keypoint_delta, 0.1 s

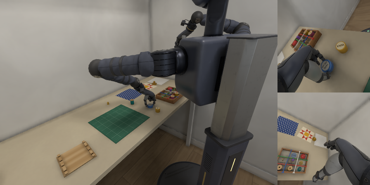R 314 141 1060, 0 100 0, -49 0 87, 96, tips 15 -12 123, 21 106 124, 4 106 125, -13 107 122, -28 104 102. L 56 518 889, 0 100 1, -95 0 -31, 25, tips 15 -18 125, 15 -74 126, 6 -44 74, -10 -40 66, -22 -40 59. Base. Camera 542, -3 42 91, 100 6 0

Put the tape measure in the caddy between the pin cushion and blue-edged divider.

R500500500t500500500 L500500500515500505484500495t501486497i501514497m500500497r500500497l501500498 B500500500
